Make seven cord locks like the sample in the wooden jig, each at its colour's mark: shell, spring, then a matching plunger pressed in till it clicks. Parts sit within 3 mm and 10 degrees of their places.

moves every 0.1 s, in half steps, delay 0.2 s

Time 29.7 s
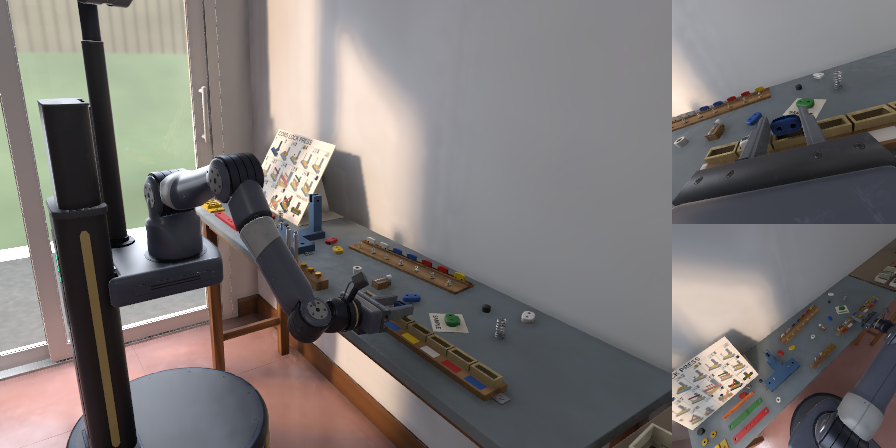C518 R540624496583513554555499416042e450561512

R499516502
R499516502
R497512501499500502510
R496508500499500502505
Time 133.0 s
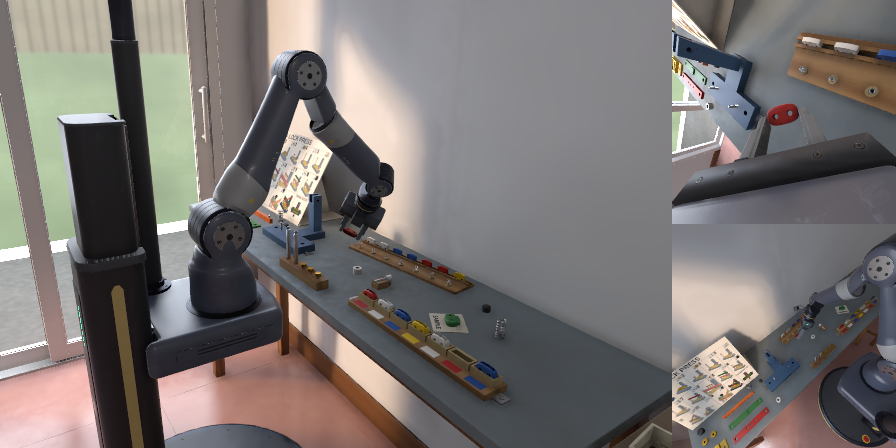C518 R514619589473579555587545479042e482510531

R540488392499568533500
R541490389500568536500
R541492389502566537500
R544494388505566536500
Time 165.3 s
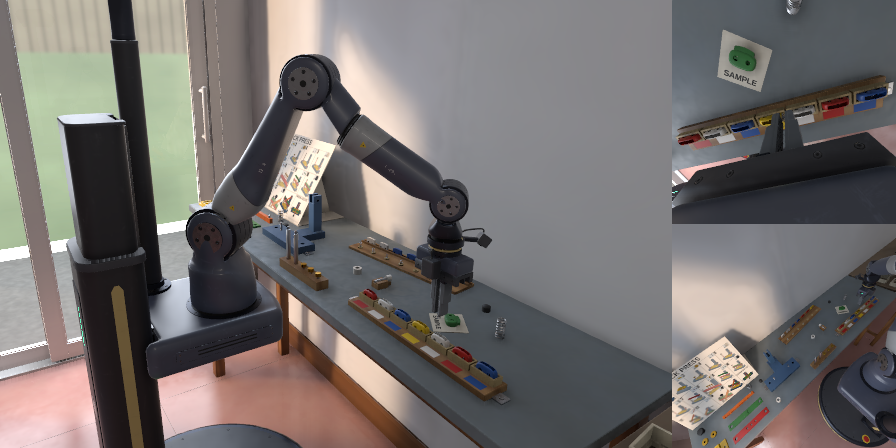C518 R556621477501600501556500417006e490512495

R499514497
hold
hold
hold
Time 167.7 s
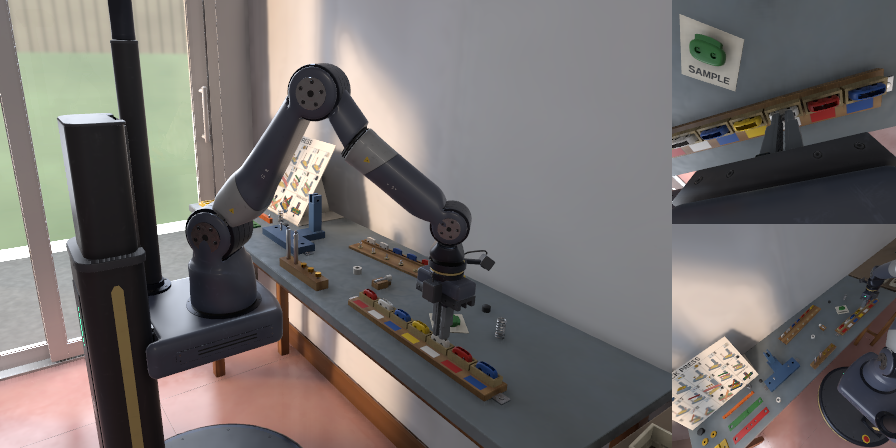C518 R556629471501600500555499416006e494516490

R499504502500500500510
hold
hold
hold
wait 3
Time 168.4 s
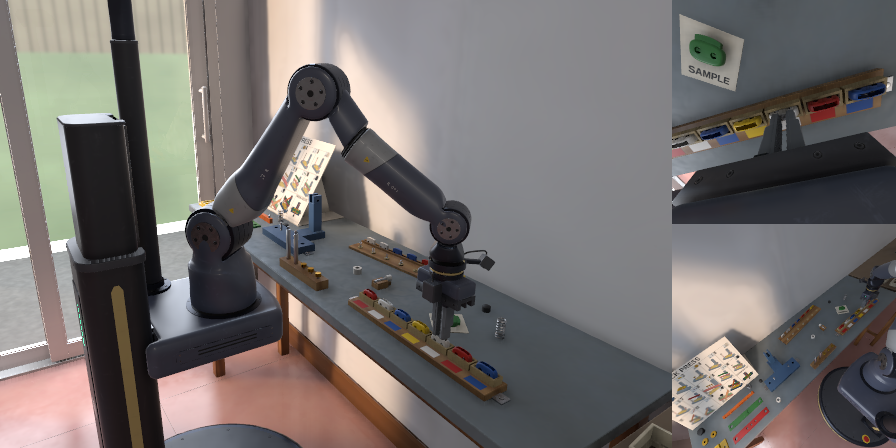C518 R556629471501600500555499416013e494516490

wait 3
R498488508
R497474525
R496474563500498500500
R493484599500496500500
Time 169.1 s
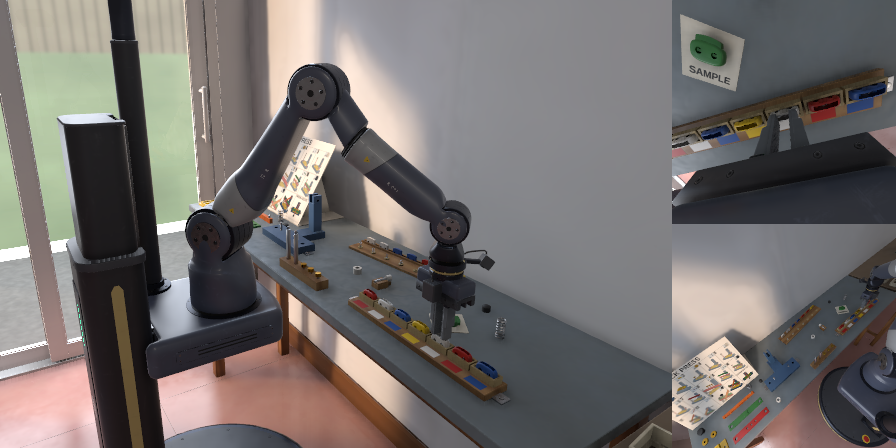C518 R556628472501600500555500416016e494515491

R491492618500494500500
R492494621
R493496619500496500500
R491498618
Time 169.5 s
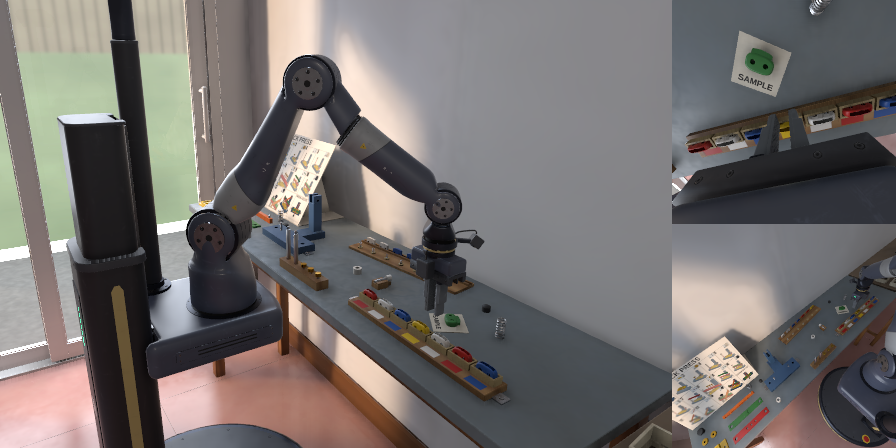C518 R554625491501600500557499418016e491512500

R490498620502498501500
R491498618502496501500
R493500619
R493502619501496498500
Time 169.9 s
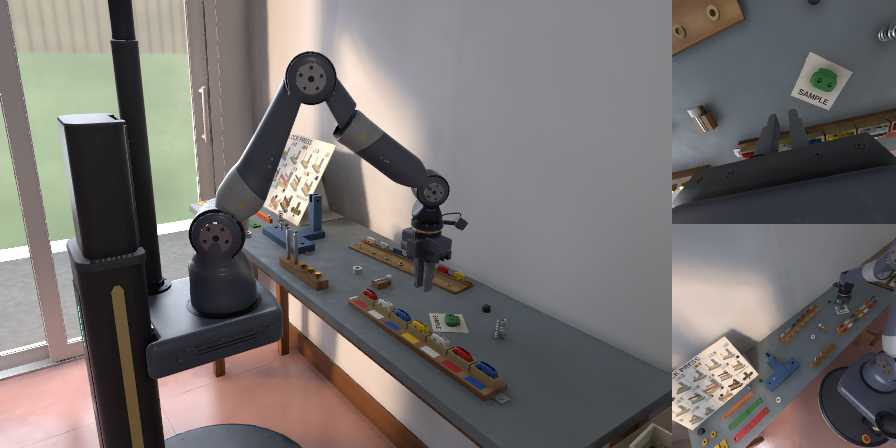C518 R553624517501600499559499419016e489510511

R491502618
R491502618502496501500
R492504616
R493506615502496501500
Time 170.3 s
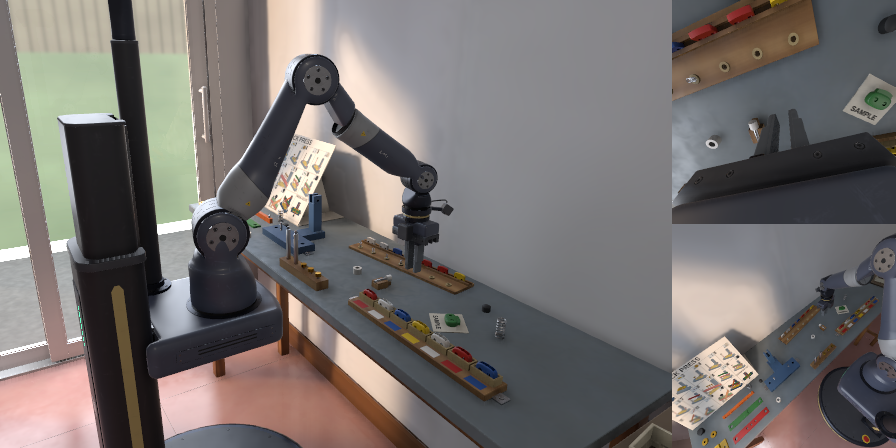C518 R551624544501600499561499421016e489512523

R493510610
R493514595501496498500
R496518563
R497520528502498501500
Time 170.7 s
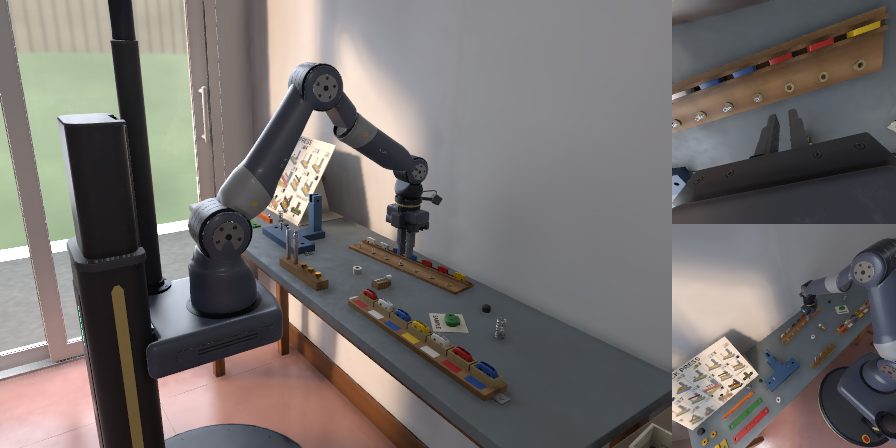C518 R550626569500600500563500422016e491517535

R499514506
R500504500
hold
hold
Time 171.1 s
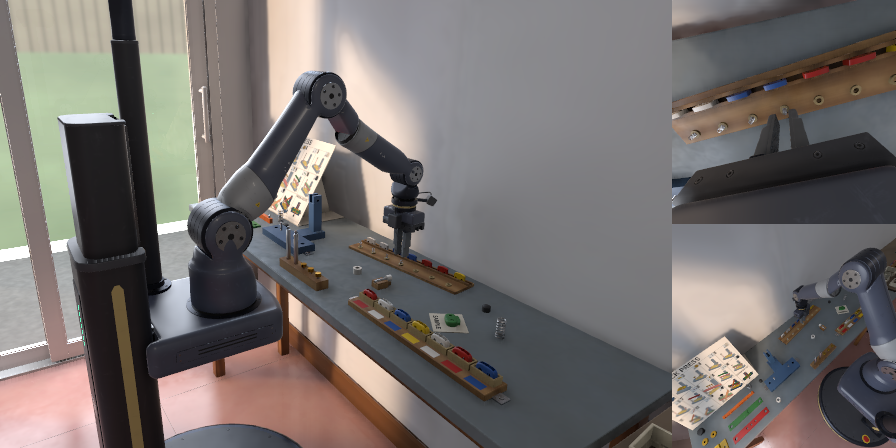C518 R549630578500600500564500423016e493521541

hold
hold
R500498496
hold
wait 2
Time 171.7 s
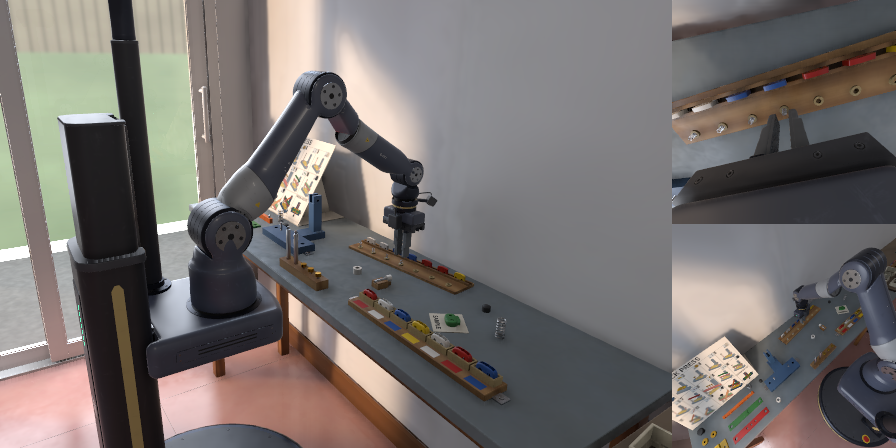C518 R549630578500600500564500423016e493521541

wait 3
R498504499
R498510499
R498514499
R499514497
R499512497
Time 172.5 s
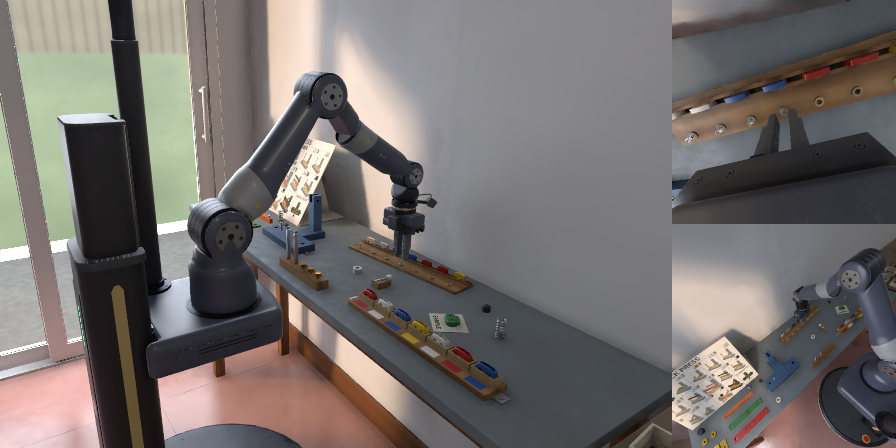C518 R549631578500600500564500423016e493521541

R499508497
hold
hold
R500498500500500500491
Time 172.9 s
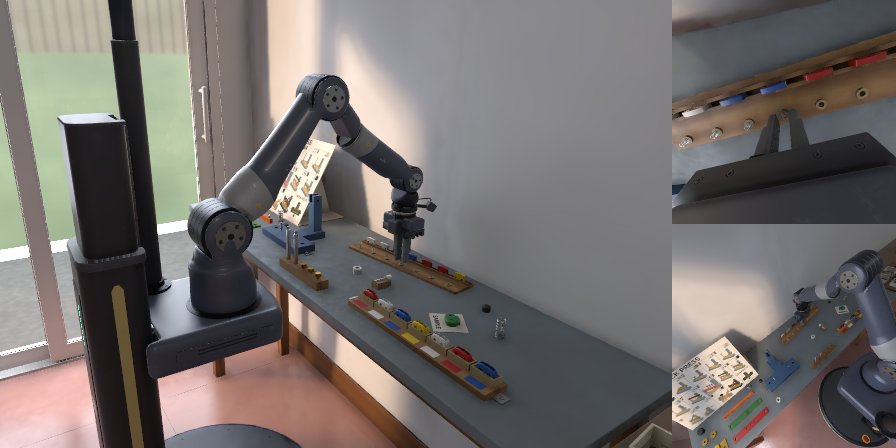C518 R549634577500600500564500423016e494522541

hold
hold
hold
hold
hold
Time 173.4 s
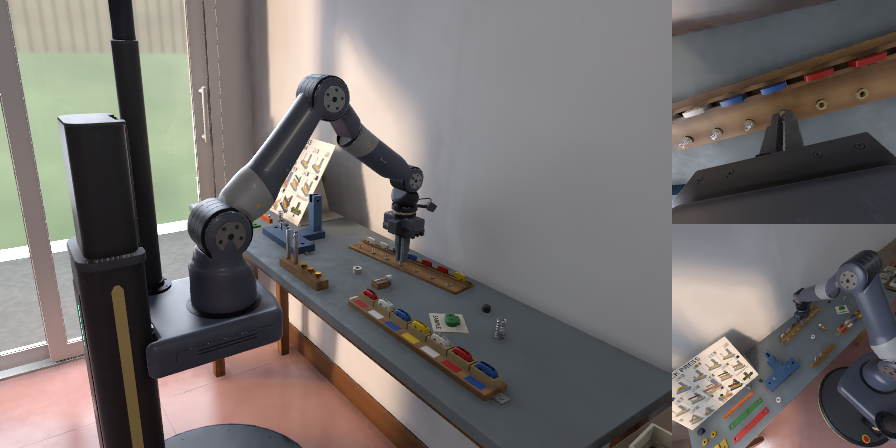C518 R549634578500600500564500423006e494523542

R497480496
R498464486501502498500
R499462444501504498500
R498470399500504500500
R497478378500504500500
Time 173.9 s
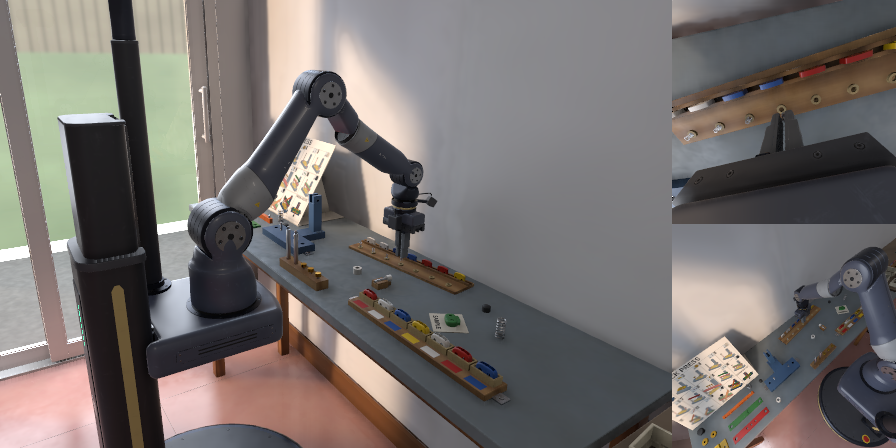C518 R549629575501600500564500423006e493520540

R498484377500504500500
R497486374499504502500
R497488374500504500500
R498490377498504499500
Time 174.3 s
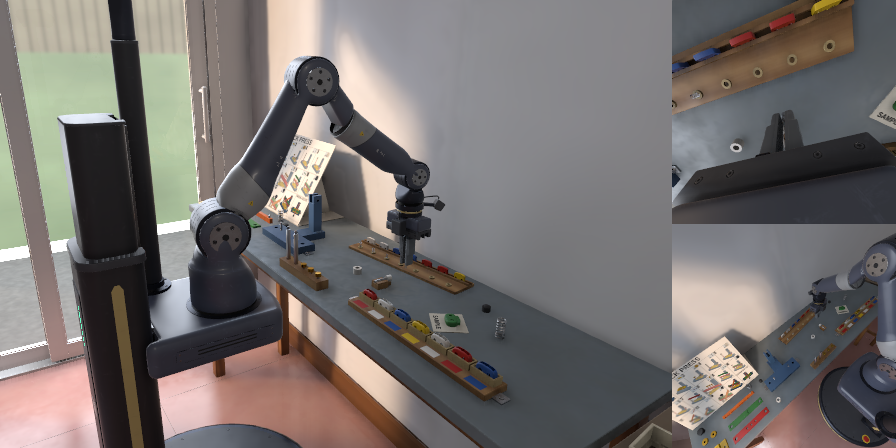C518 R549625549501600501561500421006e489513527

R498490377498504499500
R498490377500504500500
R497490374499504502500
R499490375497504501500
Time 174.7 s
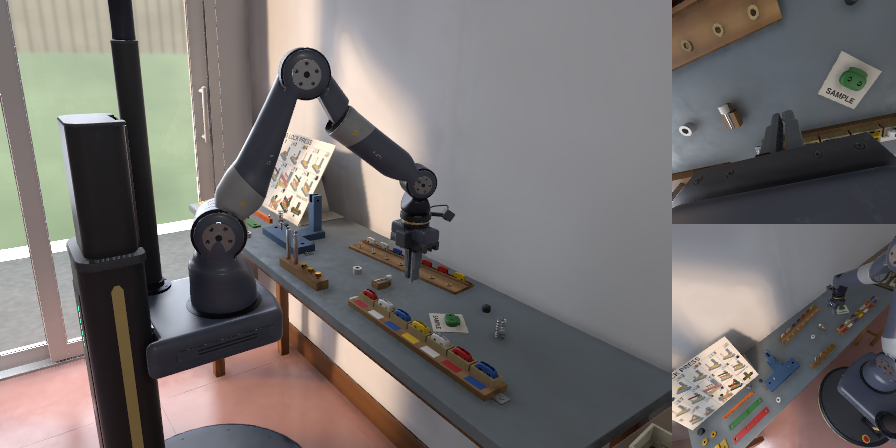C518 R548623522501600501559500419006e486509514

R499492375498504499500
R499494384498504499500
R498496396498504499500
R500508437
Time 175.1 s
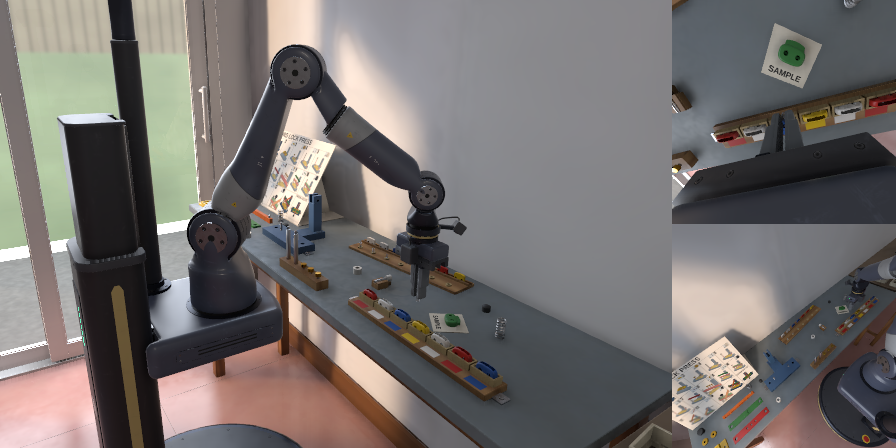C518 R548621495501600501556500417006e484508503

R499518475499502502500
R499514497
R500504500
hold
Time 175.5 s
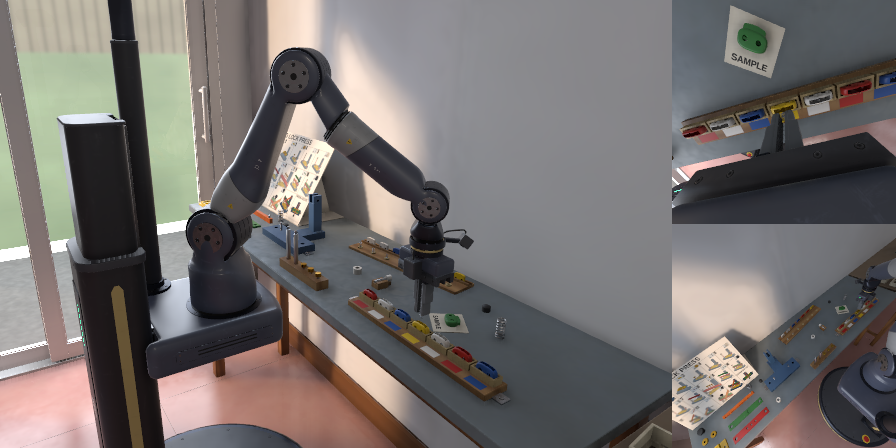C518 R548623483500600501555500416006e486509497

hold
hold
R499500502
hold
R501500503
R499500502
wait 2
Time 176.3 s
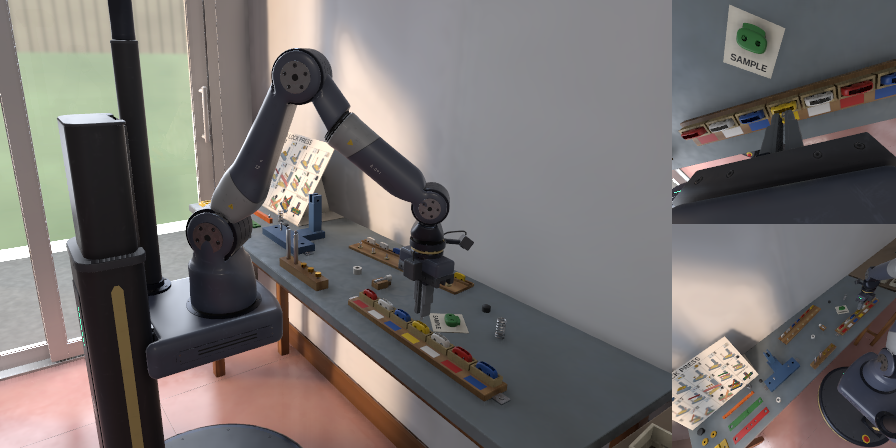C518 R548623483500600500554500416006e486509497

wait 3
R500510500
R500518500
R500520500
R500516500
